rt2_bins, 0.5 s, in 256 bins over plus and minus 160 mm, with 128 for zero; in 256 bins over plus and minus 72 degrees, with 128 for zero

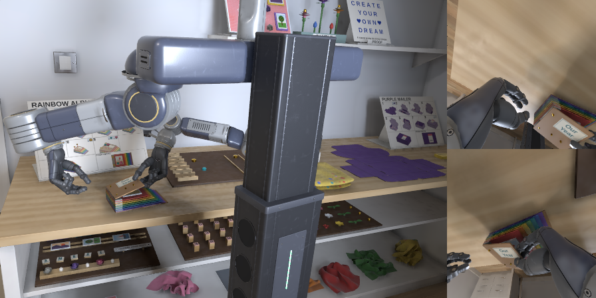R 428 124 74, -40 89 -23, 0 -26 -97, 2, tips 15 39 125, 24 56 126, 7 55 126, -10 43 56, -22 42 51. L 462 283 72, -53 -72 -45, -3 -51 86, 10, tips 15 -34 125, 23 -59 125, 6 -59 125, -10 -40 66, -22 -40 59. Base. Camera -657 515 556, 79 -53 -30, -54 -84 6

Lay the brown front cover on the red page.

0 128 128 128 128 128 128 227 128 125 128 128 131 128 128 131 128 128 126 134 128 126 133 128 128 128 128 128 128 228 128 128 128 128 128 128 128 128 128 128 128 128 128 128 128 128 128 128
